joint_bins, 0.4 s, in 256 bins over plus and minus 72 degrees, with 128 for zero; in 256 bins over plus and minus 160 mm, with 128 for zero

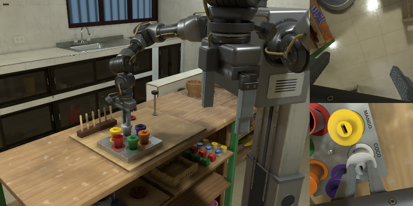R joints 76 62 -109 107 -62 -15 -72, 402 -430 104, 1 0 -100, 41 -91 1, 21. L joints -11 136 18 124 -63 37 146, 379 425 489, 0 0 -100, 0 100 0, 110. Torso joints 933. Base. Camera 618 836 677, -26 -90 -35, -96 27 0

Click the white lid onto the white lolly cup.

129 129 128 130 126 128 128 72 129 127 127 128 128 128 128 255 128 128 128 128
